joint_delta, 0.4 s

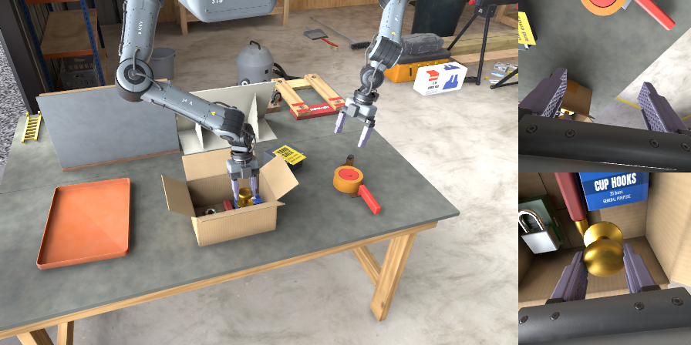R joints 45 28 -90 87 -52 -47 139, 395 -118 133, 20 -2 -98, 11 99 0, 47. L joints 59 59 -88 105 -57 -12 51, 414 260 268, 6 -25 -97, 97 23 0, 94. Torso joints 684. Base. Camera 1311 -503 999, -71 34 -62, 42 91 1

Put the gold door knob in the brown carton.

R479410464321614556411478 L501500501501499501501500 T499 B500500500
